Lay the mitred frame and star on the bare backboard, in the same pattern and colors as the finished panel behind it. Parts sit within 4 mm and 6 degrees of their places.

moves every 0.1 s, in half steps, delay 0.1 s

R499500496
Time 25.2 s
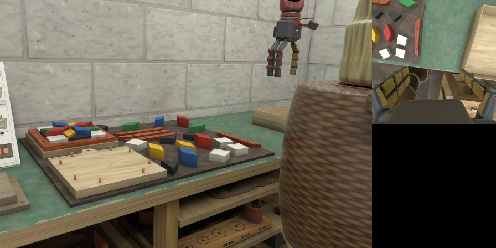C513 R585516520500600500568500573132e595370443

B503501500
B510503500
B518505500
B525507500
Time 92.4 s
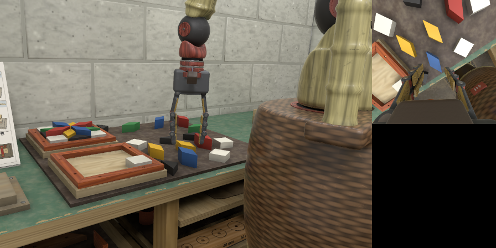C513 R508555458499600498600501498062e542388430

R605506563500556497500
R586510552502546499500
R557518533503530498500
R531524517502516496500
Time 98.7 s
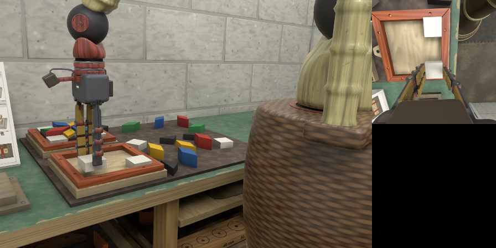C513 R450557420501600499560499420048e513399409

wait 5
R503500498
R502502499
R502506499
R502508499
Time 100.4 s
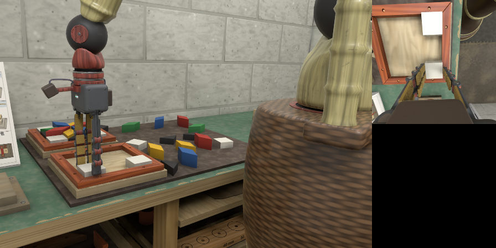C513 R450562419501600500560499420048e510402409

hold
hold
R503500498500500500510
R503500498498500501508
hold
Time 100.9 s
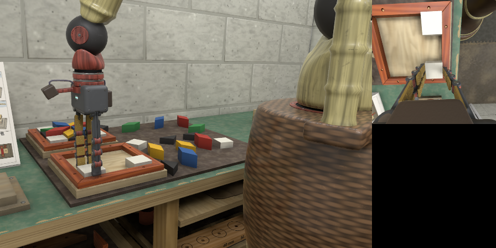C513 R450562419501600500560499420048e510402409

hold
hold
hold
R503500500
hold
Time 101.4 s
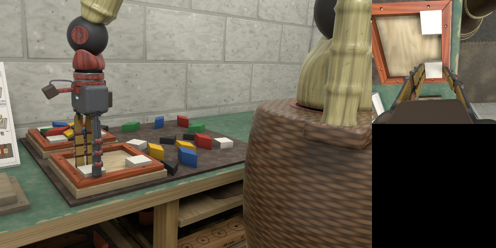C513 R450562419500600499560499420057e510402409

hold
hold
R503490498
R504478499503500500505
R508466504
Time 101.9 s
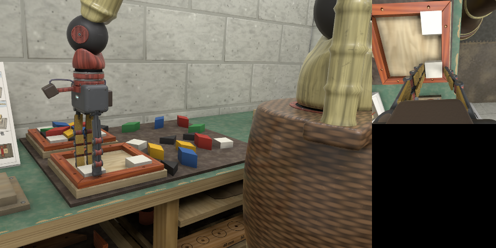C513 R450561419500600499560499420057e510402410

R515464511500502500500
R535474532
R558486555500504500500
R580496576500506500500
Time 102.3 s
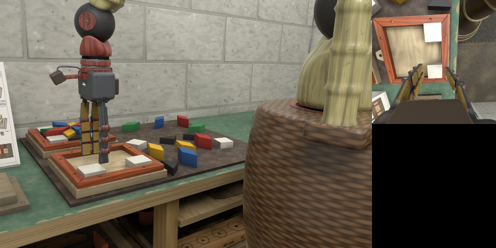C513 R454555423500600499559499419062e515397411

R592498589500506500500
R599500596502506499500
R600500598502508499500
R600500598502508499500
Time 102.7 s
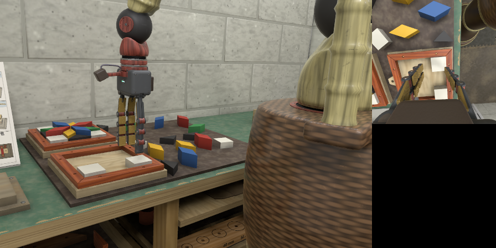C513 R473555442500600499555499417062e524393420

R602500600502508499500
R603502599502506499500
R603502599502506499500
R602500600502506499500
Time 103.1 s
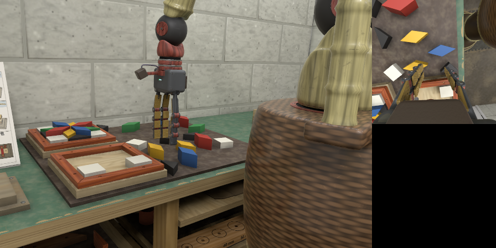C513 R493555462499600498551499414062e535390432

R602500600502508499500
R602500600503508498500
R602500600503506498500
R602500600502506499500
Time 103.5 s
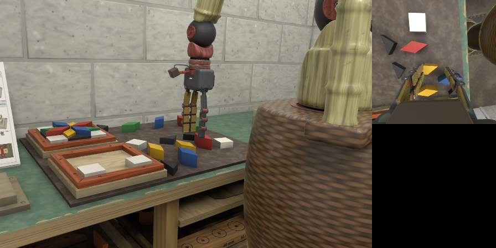C513 R513555482499600498546499411062e546390443

R599502599502506499500
R590506586502506499500
R571510570503506498500
R545516544
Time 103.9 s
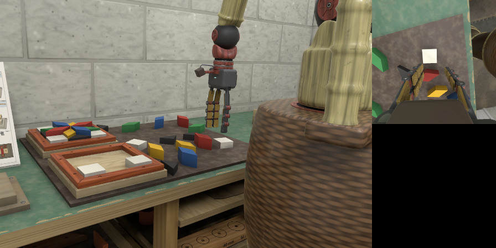C513 R532556500498600498542499409062e556391453

R523522523
R507522507
R503518500
hold
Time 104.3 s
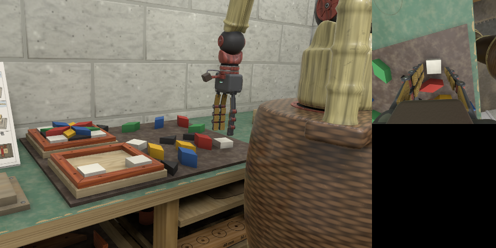C513 R536560505499600499541499409062e559395459

hold
hold
hold
hold
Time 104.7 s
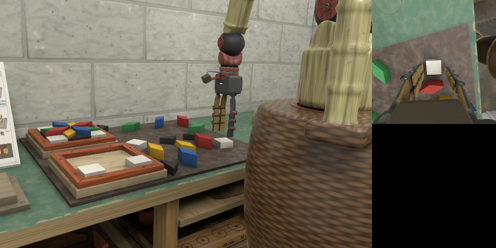C513 R536560505500600499541500409062e558395459

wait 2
R502508499
R502516499
R502522499
R503524498
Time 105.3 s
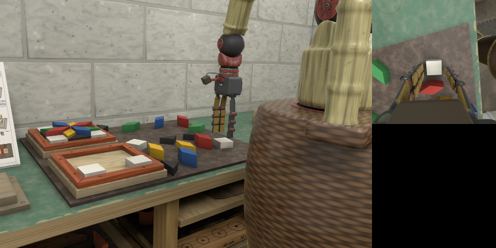C513 R536562505500600499541500409062e558396460

R503524498
R503520498
R502512499
R500508497
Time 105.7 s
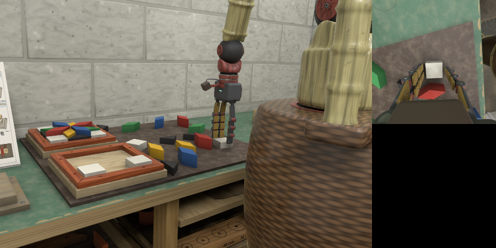C513 R536567505500600499541499409062e557400463

hold
hold
hold
R503498498500500500478
hold
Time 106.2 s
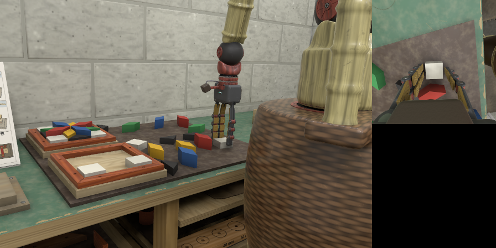C513 R536568505500600499541500409062e556400464

R502500499
hold
hold
hold
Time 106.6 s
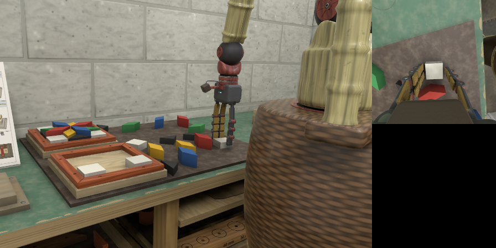C513 R536568505500600499541499409058e556400464

hold
hold
hold
hold
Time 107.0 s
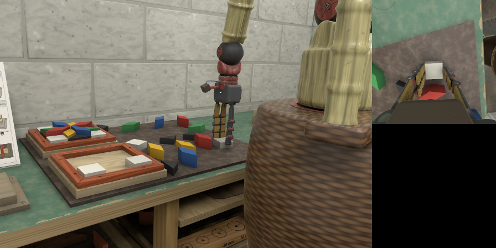C513 R536568505500600499541500409048e556400464

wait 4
R502500496
hold
hold
R500500497
hold
R500498497
R500488497
R500474497
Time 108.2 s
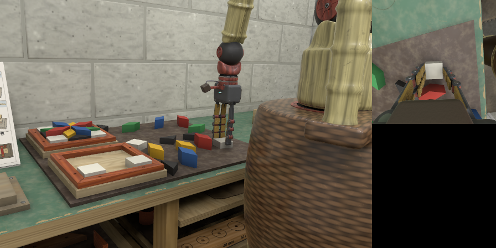C513 R536567505500600499541499409048e556400464

R502456499
R499444496
R488446489
R471460479498498501500
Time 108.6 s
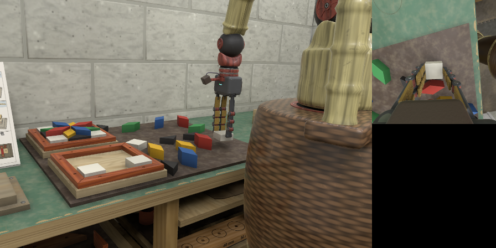C513 R536560505500600500541500409048e558395458

R444480466498494501500
R423492456500494500500
R409500447500492500500
R403500441498492501500
